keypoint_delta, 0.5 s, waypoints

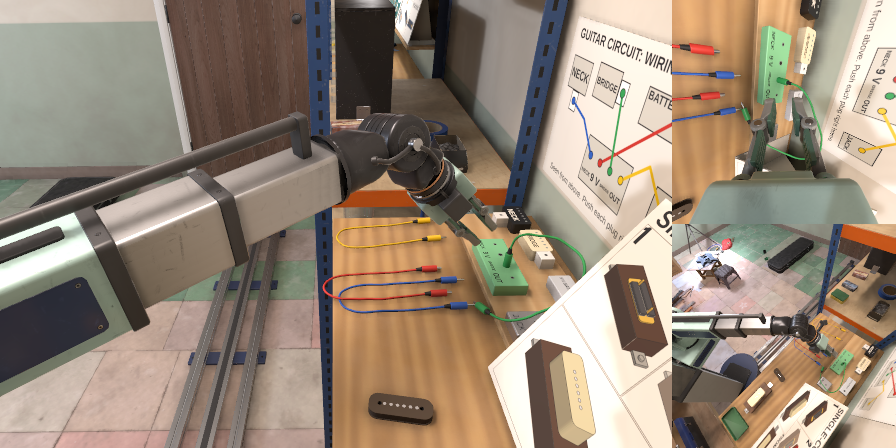R 213 385 604, 64 73 25, 70 -69 19, 21. Base. Camera 510, -1 53 85, 100 1 0

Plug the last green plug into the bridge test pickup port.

R528493452454486582455545497 B500500500
